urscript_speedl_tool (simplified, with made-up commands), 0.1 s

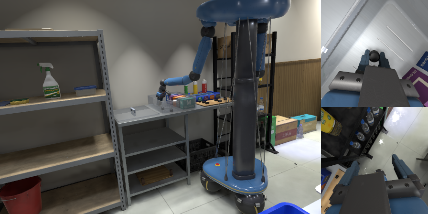R 1002 180 2024, 18 91 38, 90 0 -43, 94. L -43 391 1895, -27 94 21, 62 0 79, 29. Base. Camera 1234, -2 22 98, 100 7 0

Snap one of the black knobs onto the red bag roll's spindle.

right: speedl(in_tool([0.000, 0.000, 0.000, 0.00, 0.00, 0.00]), a=5)
right: rq_move(0)
left: speedl(in_tool([-0.007, 0.117, -0.166, -0.03, 0.02, 0.08]), a=5)
left: rq_move(255)
set_base([0.000, 0.000, 0.00])
